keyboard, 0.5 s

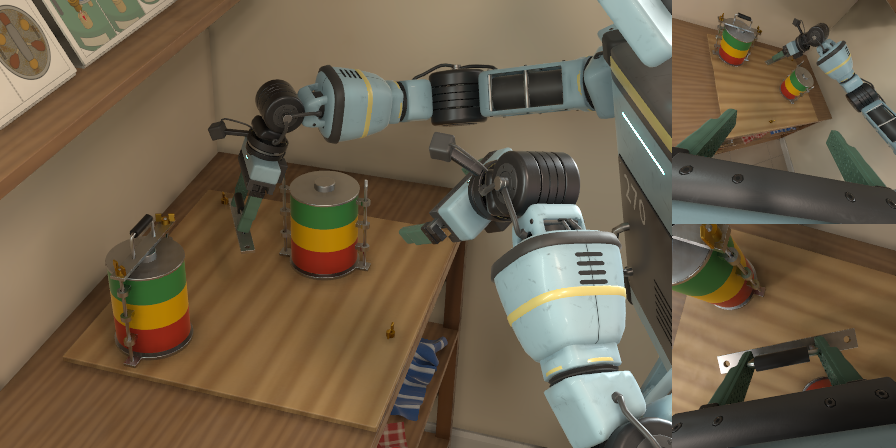R -163 902 1498, -34 94 -6, -21 -1 98, 73. L 131 636 1079, -37 55 75, 68 -38 62, 110. Base. Camera 1074, 0 53 85, 100 0 0

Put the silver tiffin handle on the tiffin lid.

R> d36 r53 w46 q19 x10
